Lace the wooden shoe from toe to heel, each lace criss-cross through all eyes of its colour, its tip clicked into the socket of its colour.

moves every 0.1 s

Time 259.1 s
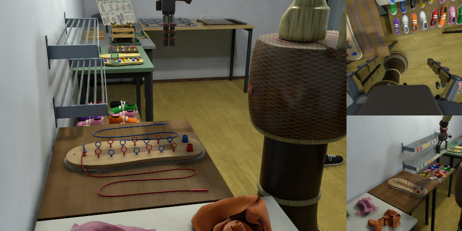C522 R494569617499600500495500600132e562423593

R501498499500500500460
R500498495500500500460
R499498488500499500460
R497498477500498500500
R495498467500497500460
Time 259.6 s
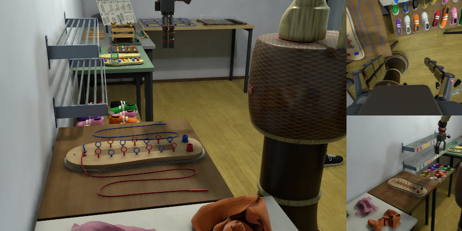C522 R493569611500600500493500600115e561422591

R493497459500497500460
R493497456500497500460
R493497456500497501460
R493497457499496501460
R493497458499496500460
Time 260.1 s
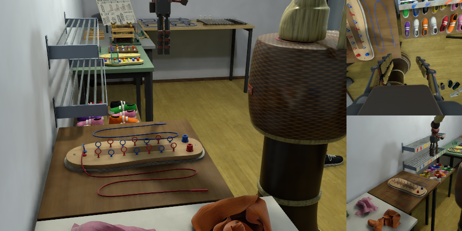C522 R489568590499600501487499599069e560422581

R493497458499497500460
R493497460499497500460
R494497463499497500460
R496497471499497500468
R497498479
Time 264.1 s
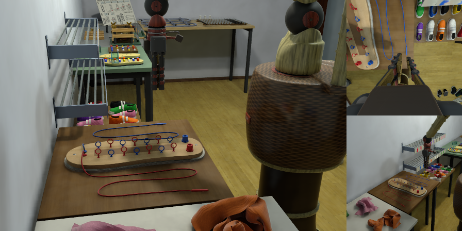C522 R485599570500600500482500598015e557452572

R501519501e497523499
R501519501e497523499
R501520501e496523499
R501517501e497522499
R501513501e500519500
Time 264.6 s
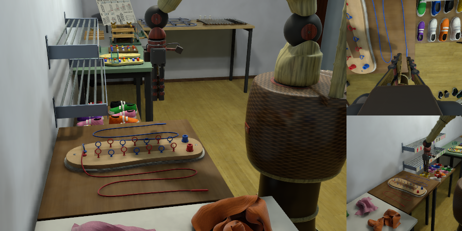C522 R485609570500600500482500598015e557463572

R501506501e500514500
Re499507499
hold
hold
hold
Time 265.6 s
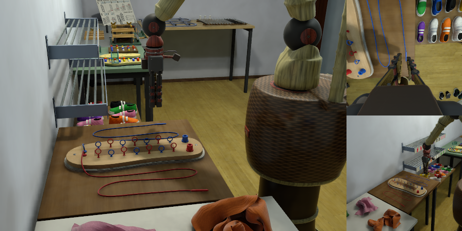C522 R482617571500600500484500599015e554469572

R489536506500502501500
R493533504
R498524502
R500515501
R501506501
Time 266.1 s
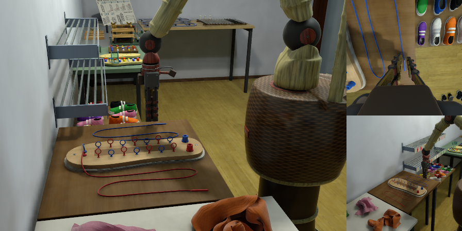C522 R479630572499600500485500599015e544478573

hold
R501499501500500500500
hold
hold
hold
R501504500500497500500
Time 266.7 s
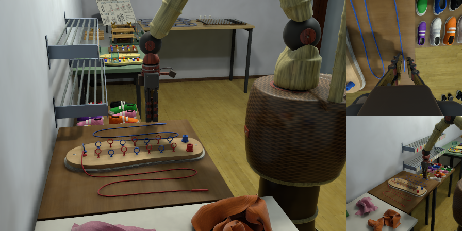C522 R479630572499600500485500599015e544478573

R501509499500494500500
R501512499500493500500
R500509499500494500500
R501505500500496500500
hold
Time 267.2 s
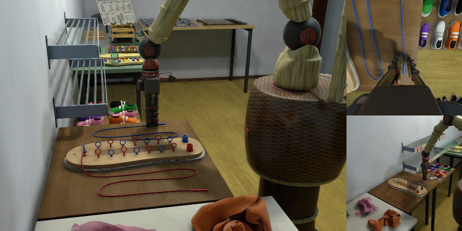C522 R479635572500600500476499597014e541481572

hold
R501500501500500500486
hold
hold
hold
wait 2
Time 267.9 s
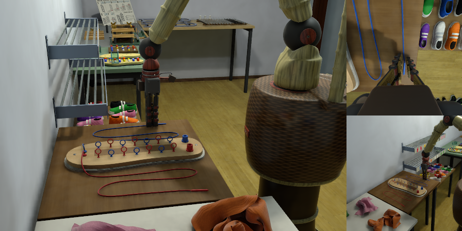C522 R479635572499600500475500597008e541481572

hold
hold
hold
hold
R501498500
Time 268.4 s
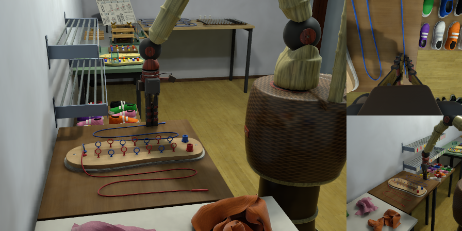C522 R479635572500600500475499597003e541482572

R499491500
R496483499
R492474498500501500500
R491472497500503500500
R488475494500507500500
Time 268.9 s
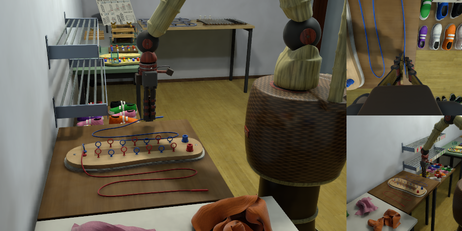C522 R476627571499600501477499597003e544478572

R486483490500512500500
R480490484500519500500
R476495479500527500500
R468496472499535501500
R464496468499541501500
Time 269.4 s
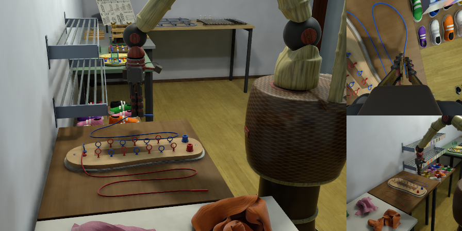C522 R465622562500600501515499599003e540480567

R462496465500545501500
R461496465500546501500
R462496464500546501500
R463497465499545501500
R469501465499542501500
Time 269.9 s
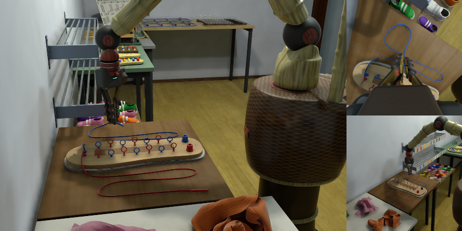C522 R445621544500600501580499560003e530491558

R475506467499537501500
R483509471500531501500
R489509476500525501500
R494507483499517501500
R497504489499511501500
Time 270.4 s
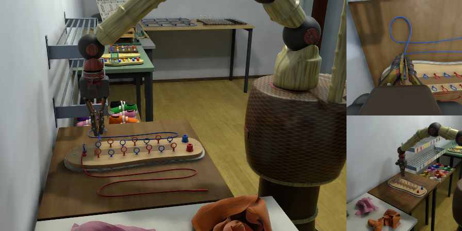C522 R436626530500600501599500514003e523501551

R499501495
R501500499500502501500
hold
hold
hold
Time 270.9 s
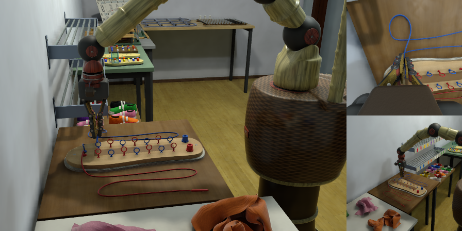C522 R436627528499600500600501509003e523501550

R502498497500499500500
R504499493500497500500
R505499489
R505499487
R504499485
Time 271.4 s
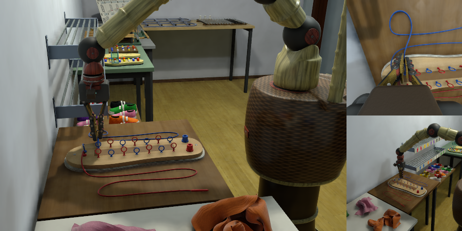C522 R437627523499600501599501512003e524501548

R504499485
R504499487
R503498490
hold
R501498498
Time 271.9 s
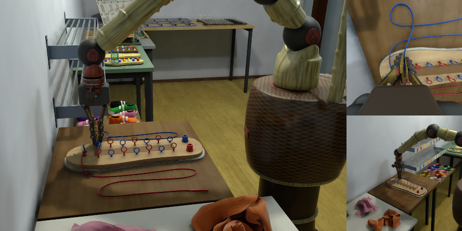C522 R438627518499600501599501512003e524502545

R501498501
hold
hold
hold
R501498501500500500522
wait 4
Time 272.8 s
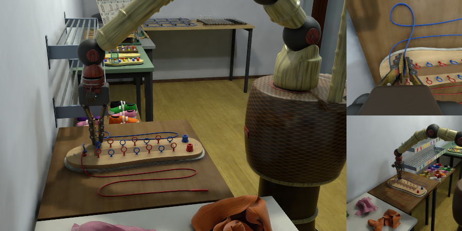C522 R438627518499600501599501512009e524502545

hold
hold
hold
R501497500500499500500
R502495498500496500500
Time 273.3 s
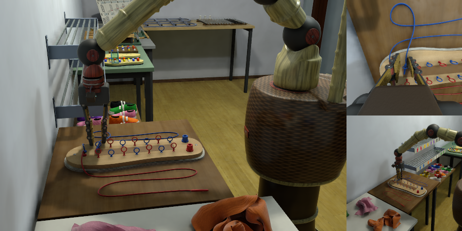C522 R438627518499600501599501512025e524502545

R503494494500495500500
R504494489500496500500
R504496483
R505498477
R505499477
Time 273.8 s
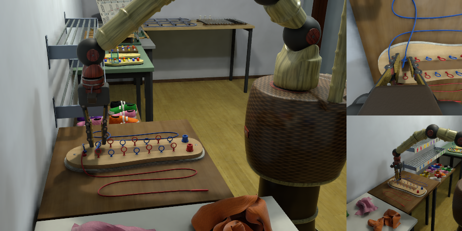C522 R439626511499600501598500517025e525502541

R505498482
R504498490
hold
R501498500
hold
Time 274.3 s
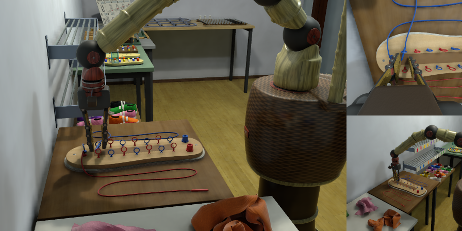C522 R440626505499600501598500517025e526503538

hold
hold
R500499501499505500488
R499499500499511500500
R497500500500517500500
R497500499500520500500
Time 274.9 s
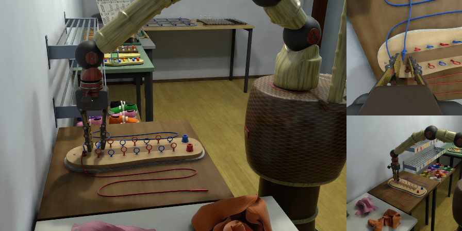C522 R439626505500600500600500501024e525504538

R497500500500517500500
R499501500500512501500
R500504501500506501500
R501506501500503500500
hold
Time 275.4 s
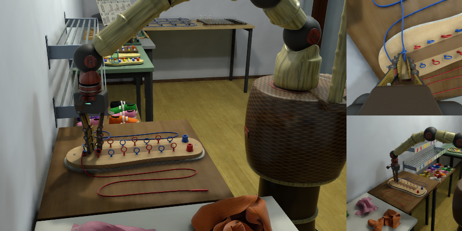C522 R438629505500600501599500485013e524506538

R501500501
hold
hold
hold
R501498501500500500487
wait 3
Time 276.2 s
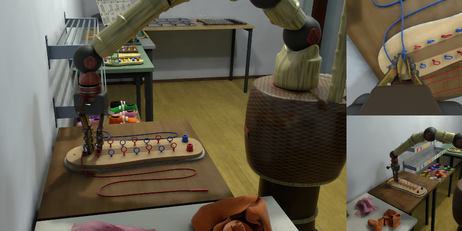C522 R438629505500600501599500485013e524507538

hold
hold
hold
hold
R501498501500499501500
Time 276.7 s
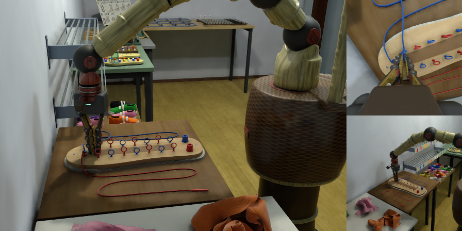C522 R438629505500600501599500485005e524507538

R501497500500492501500
R502497498500485500500
R503497497500476499500
R504497497500470500500
R506496498499470500500
